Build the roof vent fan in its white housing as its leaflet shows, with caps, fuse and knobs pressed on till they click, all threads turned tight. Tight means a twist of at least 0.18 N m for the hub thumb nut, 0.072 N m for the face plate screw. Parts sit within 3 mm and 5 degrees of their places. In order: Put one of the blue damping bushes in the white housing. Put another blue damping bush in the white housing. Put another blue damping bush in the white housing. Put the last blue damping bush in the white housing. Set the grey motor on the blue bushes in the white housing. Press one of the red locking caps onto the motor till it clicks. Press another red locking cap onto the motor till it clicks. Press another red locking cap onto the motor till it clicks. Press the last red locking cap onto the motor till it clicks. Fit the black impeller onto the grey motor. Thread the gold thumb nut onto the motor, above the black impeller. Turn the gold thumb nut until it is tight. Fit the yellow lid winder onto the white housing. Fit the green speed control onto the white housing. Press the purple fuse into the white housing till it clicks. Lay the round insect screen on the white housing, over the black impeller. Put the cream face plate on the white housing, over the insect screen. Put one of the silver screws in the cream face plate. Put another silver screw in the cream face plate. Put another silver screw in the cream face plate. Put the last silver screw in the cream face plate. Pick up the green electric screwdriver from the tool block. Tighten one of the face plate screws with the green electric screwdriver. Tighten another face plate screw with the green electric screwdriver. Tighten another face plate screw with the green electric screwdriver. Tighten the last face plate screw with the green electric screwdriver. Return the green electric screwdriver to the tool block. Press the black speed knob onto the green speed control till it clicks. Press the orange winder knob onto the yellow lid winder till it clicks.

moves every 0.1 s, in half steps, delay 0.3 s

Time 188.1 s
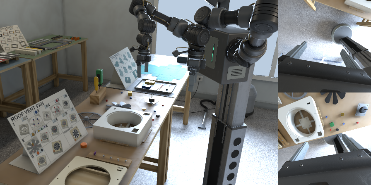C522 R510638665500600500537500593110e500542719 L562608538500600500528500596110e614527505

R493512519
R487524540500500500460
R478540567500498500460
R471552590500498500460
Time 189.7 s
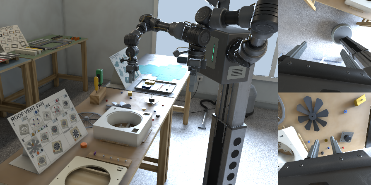C522 R491674724501600500534500594036e520578771 L562608538500600500528500596110e614527505

R463562604500498502500
R463564606
R461564606501498502500
R461562604
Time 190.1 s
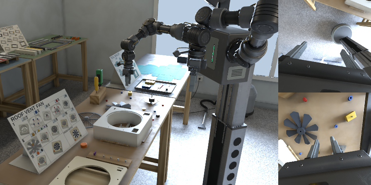C522 R484687747501600500534500594036e525584775 L562608538500600500528500596110e614527505

R461560598500498502500
R464556592
R471542569
R480530549
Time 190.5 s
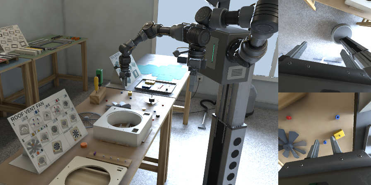C522 R477701769501600500532500595036e522591772 L562608538500600500528500596110e614527505

R487516520
R495506503
hold
hold
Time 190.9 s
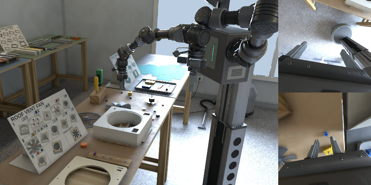C522 R472709783500600500532500595036e518598766 L562608538500600500528500596110e614527505

hold
R500514500
R502530500
R502538500
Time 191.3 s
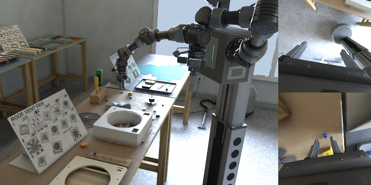C522 R472709783500600500532500595036e518598766 L562608538500600500528500596110e614527505

R500536500502500500500
R500530500
R500524498
R500514500
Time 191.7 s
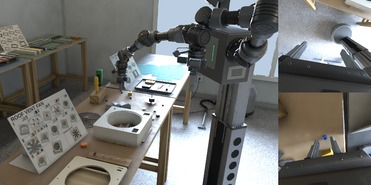C522 R472715783500600500532500595036e517604763 L562608538500600500528500596110e614527505

hold
hold
R500502500500498500464
hold
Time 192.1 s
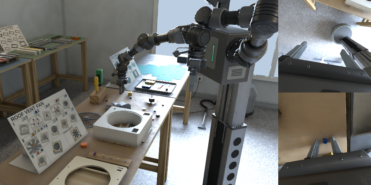C522 R472719783500600500532500595036e516607762 L562608538500600500528500596110e614527505

hold
hold
hold
hold
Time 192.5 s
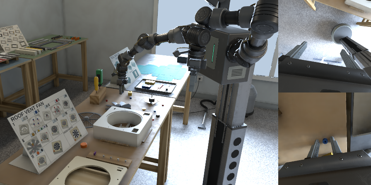C522 R472719783500600500531500595021e517607762 L562608538500600500528500596110e614527505

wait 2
R502484490
R503468478500502498500
R505458452
R510458424500502500500
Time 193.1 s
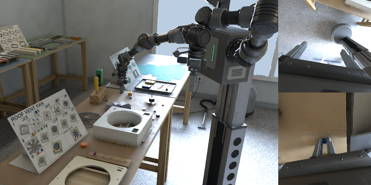C522 R472719783500600500531500595015e517606763 L562608538500600500528500596110e614527505

R514458398500504500500
R513460384
R513464376499504498500
R512466378499506498500
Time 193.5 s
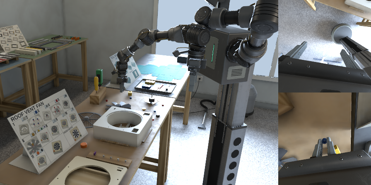C522 R473711771499600501532499595015e519596768 L562608538500600500528500596110e614527505

R512468378498508500500
R512468378500508500500
R511468375500508500500
R509468375500508498500e457490449
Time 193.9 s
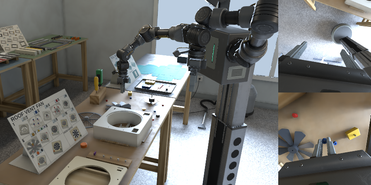C522 R476703746500600501536500593015e517593766 L562608538500600500528500596110e614527505

R507470374499512498500
R504470376500514500500
R502470377500518500500
R499470374500522500500
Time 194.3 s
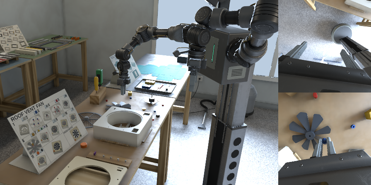C522 R478696720500600500542500591015e509591757 L563608538500600500528500596110e614527505

R496476376500522500500
R495482372500520500500e458500400
R498488370500516498500e462500390
R501494373500510500500e469504388
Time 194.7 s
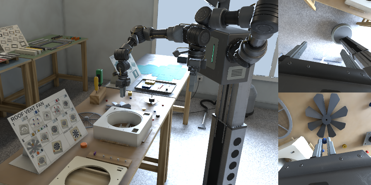C522 R478690695500600501554500584015e499592740 L562608538500600500528500596110e614527505

R505506374500506500500
R507514374
R507530381498500500500
R507544393
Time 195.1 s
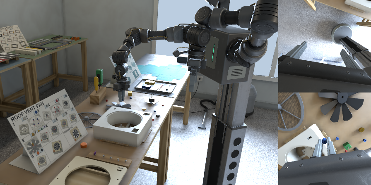C522 R478688669500600501562499578015e492593717 L562608538500600500528500596110e614527505

R507566417
R505576444500498502500
R502572472
R500556490
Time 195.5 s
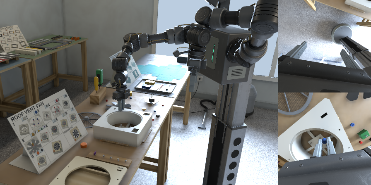C522 R479695645501600500562499578015e493601695 L562608538500600500528500596110e614527505

R500532502
R500510502
hold
hold
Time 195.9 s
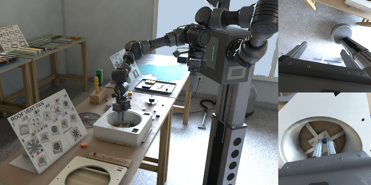C522 R480709639501600500562499579015e496608688 L562608538500600500528500596110e614527505

hold
R500502500
R500506502
R501510502
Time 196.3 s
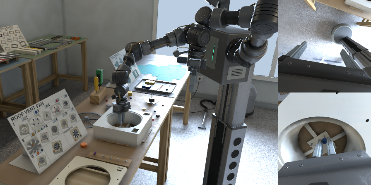C522 R480709639500600500562500579015e496608689 L562608538500600500528500596110e614527505

R500512500
R500512500
R500510500
R500510500
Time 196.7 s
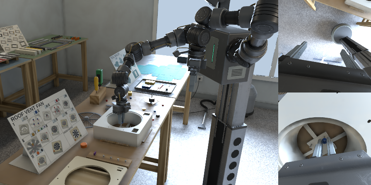C522 R480711640500600500562500579015e496610688 L562608538500600500528500596110e614527505

R500510500
R502512500
R502512500
R500512500
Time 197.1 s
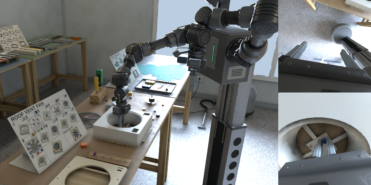C522 R479713639500600500562500579015e497611688 L562608538500600500528500596110e614527505

R500510500
R500510500
R500510500
R500508500
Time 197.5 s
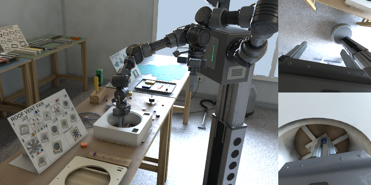C522 R480716640500600500562500579015e497613687 L562608538500600500528500596110e614527505

hold
hold
hold
R500500500500500500511
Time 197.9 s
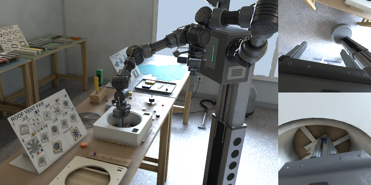C522 R480717639500600500562500579015e498614686 L562608538500600500528500596110e614527505

hold
hold
hold
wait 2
R500488500
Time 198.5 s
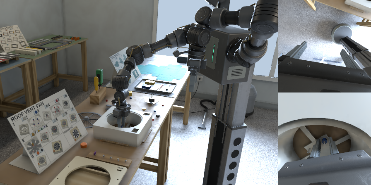C522 R480717639500600500562500579026e498614686 L562608538500600500528500596110e614527505

R501466502e488472507
R504436507500498500510
R511408513500494500500
R524396530500488500500
R541398553500484500500
R554420576500484498500
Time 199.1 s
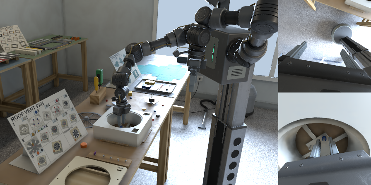C522 R480708640500600500561500579026e494605691 L562608538500600500528500596110e614527505

R562448597500486498500
R559486608500484498500e507484602
R552524611500478498500
R541560596500472498500
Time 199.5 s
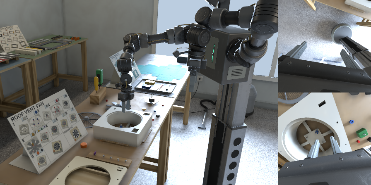C522 R489690652499600500552500585036e492595710 L562608538500600500528500596110e614527505

R530584575500472498500
R517588549500478500500
R507570524500488500500
R503544507
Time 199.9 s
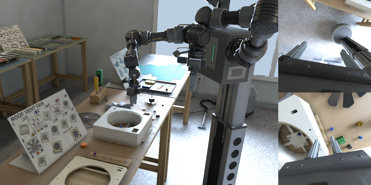C522 R499696673500600500538500593036e496600727 L562608538500600500528500596110e614527505

R502518500500498500500
hold
hold
hold
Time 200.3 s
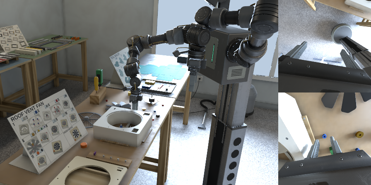C522 R500709677500600500530500595036e498606729 L562608538500600500528500596110e614527505

R500514500
R500530498
R503538497
R502536499
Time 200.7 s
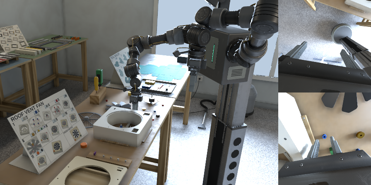C522 R500709677500600500530500595036e498607728 L562608538500600500528500596110e614527505

R502530500
R500524500
R500514500
hold
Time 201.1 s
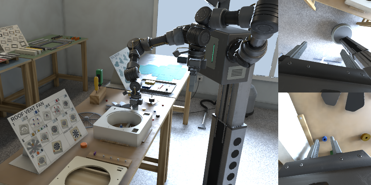C522 R501717677500600500530500595036e499612727 L562608538500600500528500596110e614527505

hold
R500502500500500500464
hold
hold
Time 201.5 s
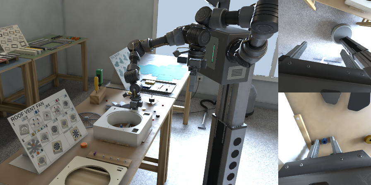C522 R501719677500600500530500595036e499613726 L562608538500600500528500596110e614527505

hold
hold
hold
hold
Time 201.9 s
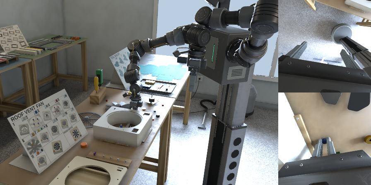C522 R501719677500600500530500595015e499613726 L562608538500600500528500596110e614527505

hold
R500480498e494482499
R501454496
R497422487
R498402475
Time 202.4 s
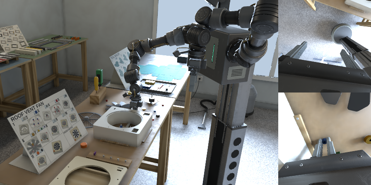C522 R501719677500600500530500595015e499612726 L562608538500600500528500596110e614527505

R493394451
R488404427
R482432401
R477464386502498499500e480474384
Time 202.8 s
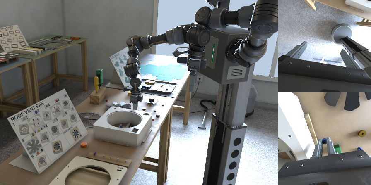C522 R500702673500600499530501595015e496601725 L562608538500600500528500596110e614527505

R479502380
R483534389
R490568409500502502500
R493582435
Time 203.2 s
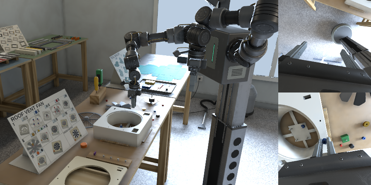C522 R496690653500600500529499596015e492596704 L562608538500600500528500596110e614527505

R498576465
R499556487
R500532500
hold
